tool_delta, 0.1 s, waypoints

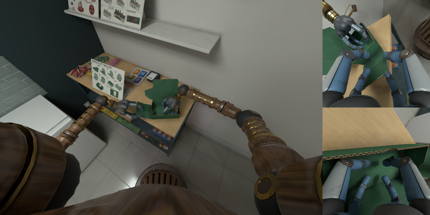R 51 828 546, -41 91 -2, -68 -28 68, 58, tips 0 -38 178, 40 0 179, 0 40 179, -38 -2 178. L -184 759 488, 83 55 3, 4 0 -100, 60, tips 0 40 179, 40 0 179, 0 -40 179, -41 1 179. Base. Head 5 55. Camera 860, 0 82 57, 100 0 0

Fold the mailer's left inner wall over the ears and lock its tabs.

R498495511498502500516t500484505i500500500m500500500r485500505 L562481519500482500501t500501500i500500500m500500500r502499499 B500500500 E499500
